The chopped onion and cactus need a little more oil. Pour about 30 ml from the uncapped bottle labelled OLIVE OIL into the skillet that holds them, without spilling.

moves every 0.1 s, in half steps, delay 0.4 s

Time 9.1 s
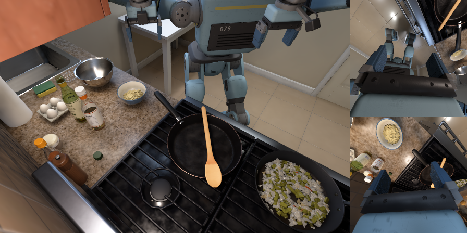C550 R475585414500600500599500513094e411562487 L581578390500600500401500486094e674548425

hold
R498504498500504498500
R494508494501512492500
R487514489503520488500
R483520485503530484500e491526511
R477524484502540478500e490530523
R473526484502548474500e488540529
R471530482500552472500e493522543
R469530482500552472500e503486560
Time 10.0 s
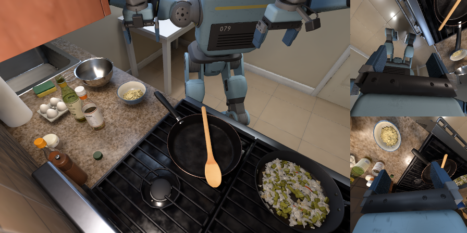C550 R472588411509600500600491498094e409568488 L581578390500600500401500486094e674548425

R469528484498554474500
R471526486496554474500
R469524486494552472500
R465526487492552471500
R463526489492552471500
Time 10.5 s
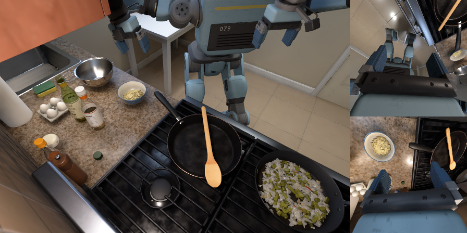C550 R465596407531595492585469457094e408571497 L581578390500600500401500486094e674548425

R465524491490552471500
R465522493490550469500
R463522493490550469500
R461524493488550469500
R462524495487548467500
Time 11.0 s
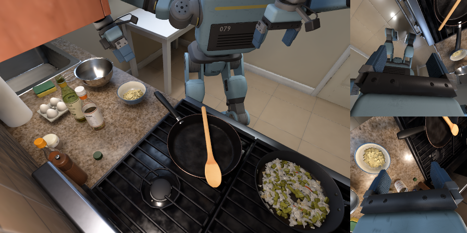C550 R455603403546580463536444425094e412565518 L581578390500600500401500486094e674548425

R462522497487548467500
R460522497487548467500
R460522499487548465500
R460522499487548465500
R458522499487546467500
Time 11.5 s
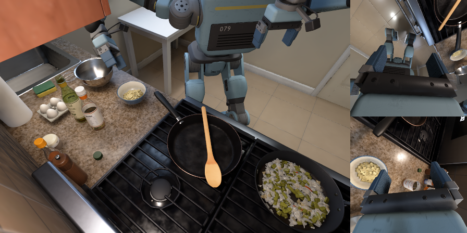C550 R445610402544559433480433428094e416566531 L581578390500600500401500486094e674548425

R456524501487546467500
R456524503487548465500
R456524503489548465500
R456526503489548467500
R456528505490550469488
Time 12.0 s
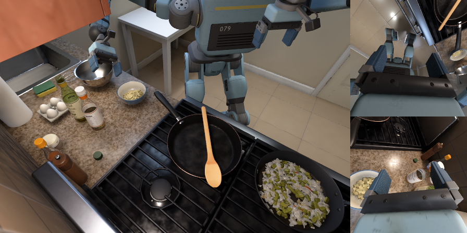C550 R434615401527539412435440453094e417570538 L581578390500600500401500486094e674548425

R454526505490550469500
R454528507488550469500e492528497
R454528507488552471500e489532491
R455530509490552471500e489526481
R459528509492548475500e488524477
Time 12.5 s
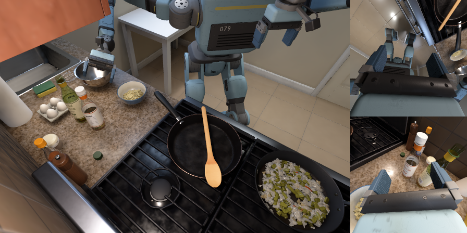C550 R422622403493525403407464498094e417577541 L581578390500600500401500486094e674548425

R466524507492540479500
R472518506495532484500
R482512503497522490500
R490508503498512494500
R494504500500506496500
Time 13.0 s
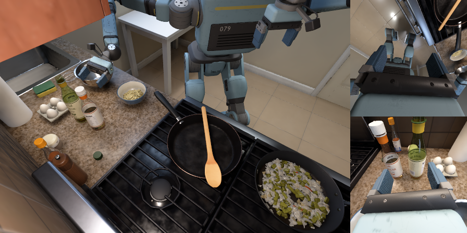C550 R409631405453523415412494547082e414586537 L581578390500600500401500486094e674548425

hold
R500500500500502500500
hold
hold
R500500498
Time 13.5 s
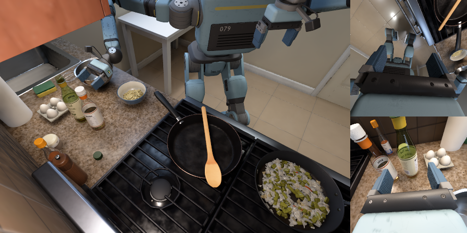C550 R406633406445525420418500557082e413587535 L581578390500600500401500486094e674548425

R495506486
R488512473
R479518457
R470524446
R464526443e484522443
R464524445
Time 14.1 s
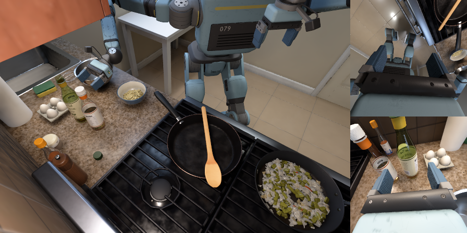C550 R405634404444524421418500558082e411587531 L581578390500600500401500486094e674548425

R468518452
R473514460
R480512471
R487508481
R493504490
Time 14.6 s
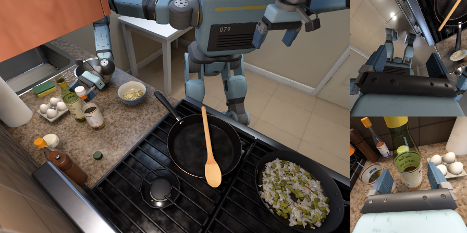C550 R396640389444524421418500558082e407592517 L581578390500600500401500486094e673549425

hold
hold
R500500500500500500460
R500500500500500500460
R500500500500500500460
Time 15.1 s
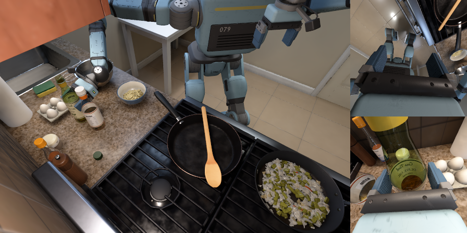C550 R392642383444524421418500558082e406593512 L581578390500600500401500486094e673549425

R500500500500500500460
R500500500500500500490
R500500500500500500490
R500500500500500500490
hold
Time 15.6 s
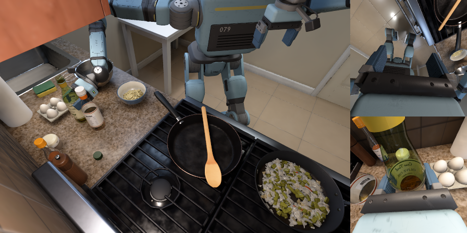C550 R392642383444524421418500558062e406593512 L581578390500600500401500486094e673549425

hold
hold
hold
R502486504
R507468510
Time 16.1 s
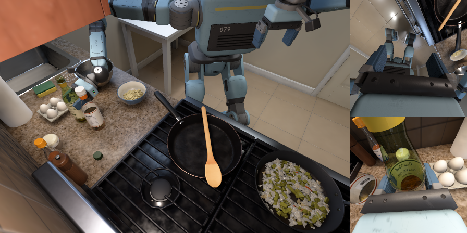C550 R392642383444524421418500558062e406593512 L581578390500600500401500486094e673549425

R515450519
R524436526e507488544
R536426531500498500500e510486551
R553420534498496500500e514482547
R568424529498492500500e513484541
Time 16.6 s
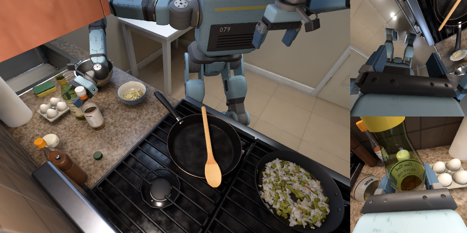C550 R394636385444525421418500558062e407591515 L581578390500600500401500486094e673549425

R582430520500490500500e508486531
R591440509500486500500e505490510
R598452497500484500500e498496494
R601462482498484500500
R604468472498484502500
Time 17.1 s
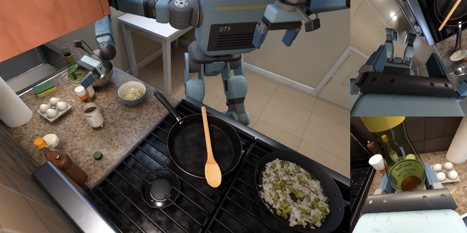C550 R407618393448524418416500554062e410587526 L581578390500600500401500486094e673548425

R604474466500486500500
R601480460500486500500e484520415
R601486454498486500500e485528403
R599490450500486500500e492528390
R596492447500486500500
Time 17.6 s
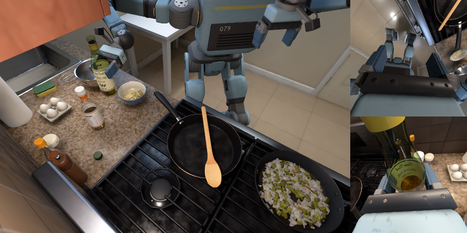C550 R438606389461525411409500541062e407587517 L581578390500600500401500486094e674548425

R596492445498488500500
R594496443500490500500
R592498441500490500500
R592500439500490500500
R590502437500490500500
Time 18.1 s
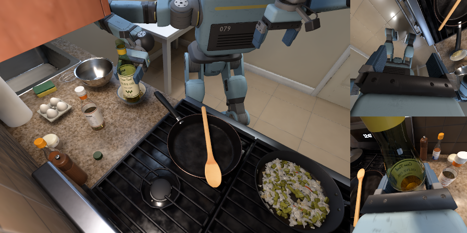C550 R465603374472524407404500529062e405594487 L581578390500600500401500486094e674548425

R590502437500490502500e546524388
R587502435500492504500e552518392
R587504435500492506500e555518400
R585506435501492508500e561512405
R583506434501492512500e565510411
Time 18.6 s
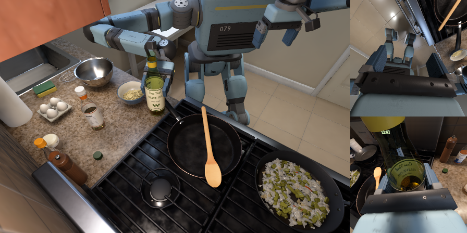C550 R487604359479525405402500521062e412601460 L581578390500600500401500486094e674548425

R583504432501494514500
R583508432503494516500
R581510432501494518500
R579508432502494520500
R579508432502496520500
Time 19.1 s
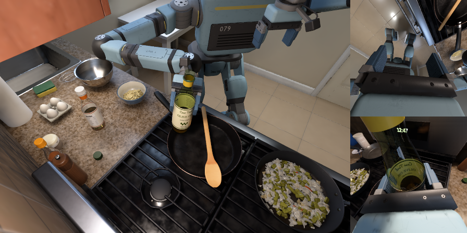C550 R513605338484524404401490514062e432606427 L581578390500600500401500486094e674548425

R579508430502496522500
R579512430502496522500
R577510430502496524500
R575510430502498524500e593484455
R566508439502498522500
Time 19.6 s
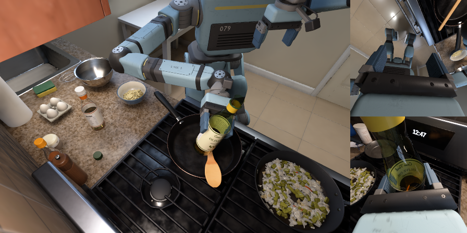C550 R536608318484523404405471509062e454607408 L581578390500600500401500486094e674548425

R555506452502498520500
R537506463501500516500
R524504474501500510500
R511500487500500506500
hold
